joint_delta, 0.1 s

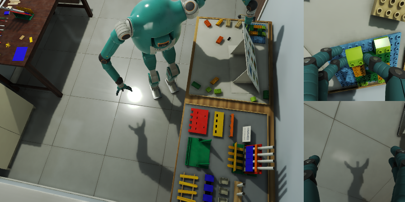R joints 8 44 -59 59 -150 17 131, 73 -419 340, 0 -1 -100, 1 100 -1, 126, tips 0 -75 146, 12 74 147, -12 74 147. L joints 92 139 -116 103 -76 48 110, 178 681 844, 6 11 -99, -69 72 4, 31, tips 0 24 145, 12 -29 147, -12 -18 149. Torso joints 426. Base. Camera 1157 -283 2304, -41 4 -91, 32 94 -10

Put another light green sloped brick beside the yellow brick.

Ri500500500m500500500 L497493501501496502496485t500489497i500500500m500515495 B500500500
